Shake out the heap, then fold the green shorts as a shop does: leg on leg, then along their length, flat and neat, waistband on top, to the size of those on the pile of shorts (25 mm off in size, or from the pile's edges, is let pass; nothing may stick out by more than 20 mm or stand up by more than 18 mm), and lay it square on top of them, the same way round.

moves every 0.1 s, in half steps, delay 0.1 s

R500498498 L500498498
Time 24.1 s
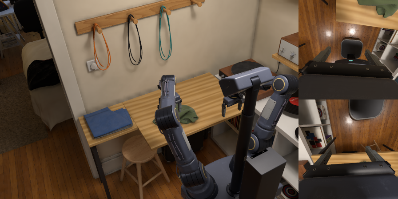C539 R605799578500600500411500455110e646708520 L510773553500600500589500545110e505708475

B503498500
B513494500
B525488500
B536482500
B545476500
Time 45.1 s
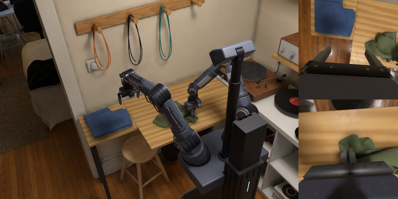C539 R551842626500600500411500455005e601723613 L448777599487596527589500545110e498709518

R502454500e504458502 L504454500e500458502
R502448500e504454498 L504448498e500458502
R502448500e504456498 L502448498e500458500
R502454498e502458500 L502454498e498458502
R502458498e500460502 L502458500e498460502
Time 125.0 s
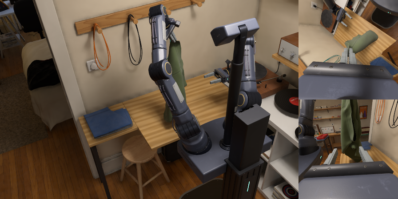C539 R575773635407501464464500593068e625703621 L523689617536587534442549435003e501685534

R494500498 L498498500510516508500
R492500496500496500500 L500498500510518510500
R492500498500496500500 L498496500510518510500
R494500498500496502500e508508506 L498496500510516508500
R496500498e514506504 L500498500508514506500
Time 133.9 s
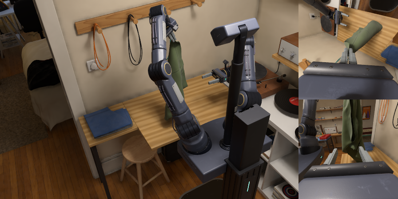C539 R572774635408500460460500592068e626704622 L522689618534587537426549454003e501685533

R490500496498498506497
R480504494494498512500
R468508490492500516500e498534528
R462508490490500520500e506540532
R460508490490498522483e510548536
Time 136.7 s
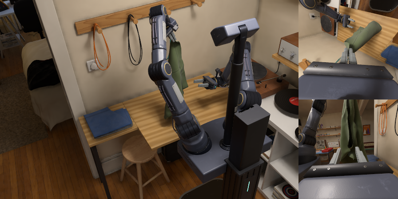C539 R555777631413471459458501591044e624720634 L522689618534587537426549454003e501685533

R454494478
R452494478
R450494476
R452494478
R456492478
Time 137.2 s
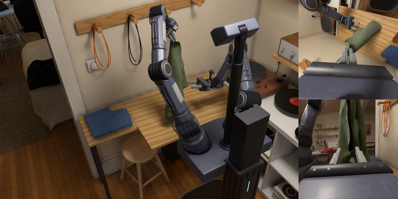C539 R543776625413471459457501590044e618720634 L522689618534587537426549454003e501685533

R460494480500500500497
R466496484
R476496488
R488498492
R496498496
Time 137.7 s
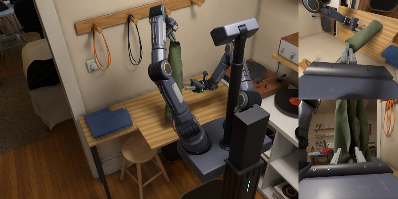C539 R534775622413471459457501590041e614720634 L522689618534587537426549454003e501685533

hold
hold
hold
hold
hold
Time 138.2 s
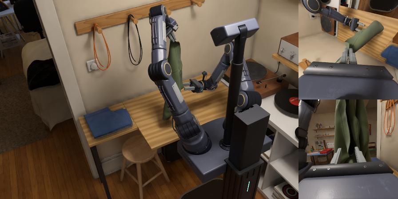C539 R534775622413471459457501590041e614720633 L522689618534587537426549454003e501685533

hold
hold
hold
hold
hold
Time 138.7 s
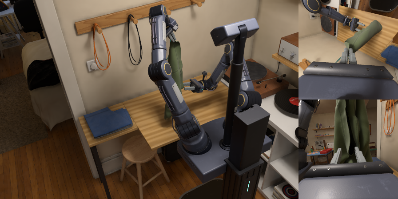C539 R534775622413471459457501590041e614720634 L522689618534587537426549454003e501685533

hold
hold
hold
hold
R502500498500500500460
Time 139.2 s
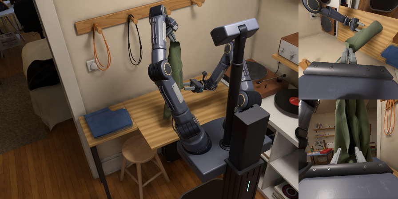C539 R534775622413471459457501590041e614720634 L522689618534587537426549454003e501685533

hold
hold
R500498498
hold
hold
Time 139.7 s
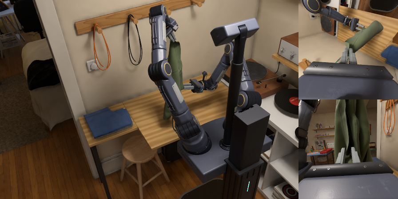C539 R534775622413471459457501590004e614720634 L522689618534587537426549454003e501685533

hold
hold
hold
hold
hold
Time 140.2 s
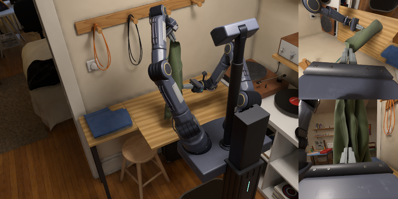C539 R534775622413471459457501590002e614720634 L522689618534587537426549454003e501685533

hold
hold
hold
hold
hold
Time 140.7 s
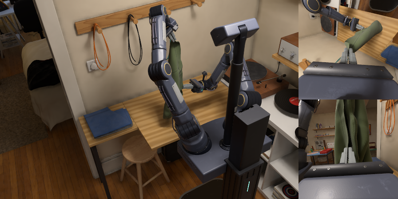C539 R534775622413471459457501590002e614720634 L522689618534587537426549454003e501685533

hold
hold
hold
hold
hold
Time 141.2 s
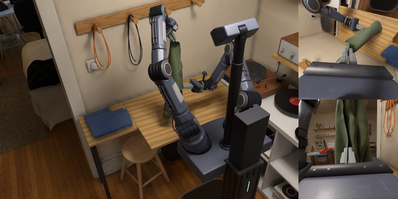C539 R534775622413471459457501590002e614720634 L522689618534587537426549454003e501685533

hold
hold
hold
hold
hold
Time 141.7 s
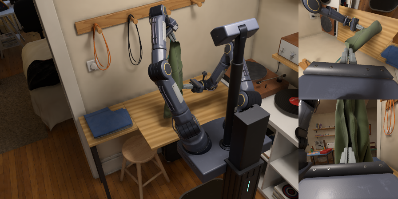C539 R534775622413471459457501590002e614720634 L522689618534587537426549454003e501685533

hold
hold
hold
hold
hold
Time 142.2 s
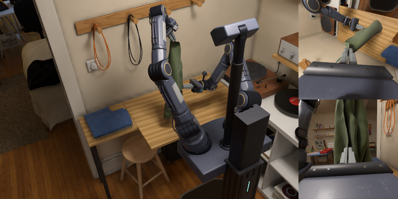C539 R534775622413471459457501590002e614720634 L522689618534587537426549454003e501685533

hold
hold
hold
hold
hold
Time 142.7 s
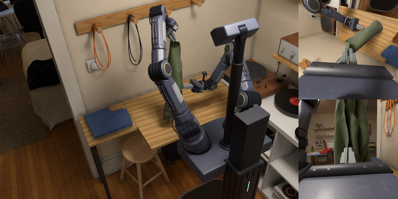C539 R534775622413471459457501590002e614720634 L522689618534587537426549454003e501685533

hold
hold
hold
hold
hold
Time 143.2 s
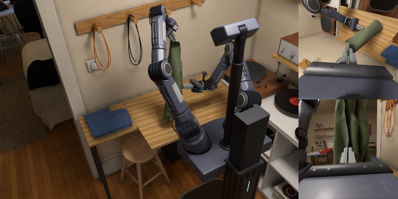C539 R534775622413471459457501590002e614720634 L522689618534587537426549454003e501685533

hold
hold
hold
hold
hold
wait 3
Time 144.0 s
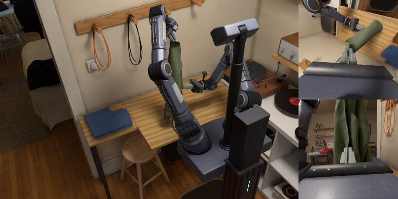C539 R534775622413471459457501590002e614720634 L522689618534587537426549454003e501685533

hold
R500498498500500500540
R500498498500500500540
R502498496500500500540
R502498498500500500540
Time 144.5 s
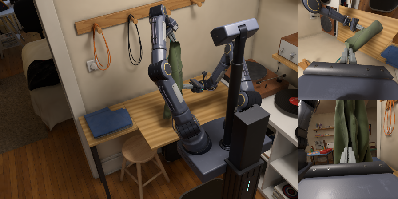C539 R534775622413471459457501590002e614720633 L522689618534587537426549454003e501685533

R502500498500500500540
R500500498
hold
hold
hold
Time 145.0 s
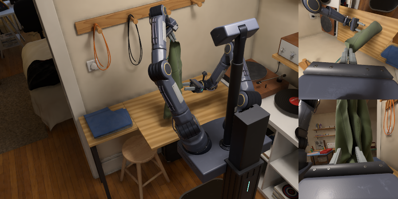C539 R534775622413471459457501590044e614720634 L522689618534587537426549454003e501685533

R508500502
R518502506e502498500
R526504510
R528508514
R528512514
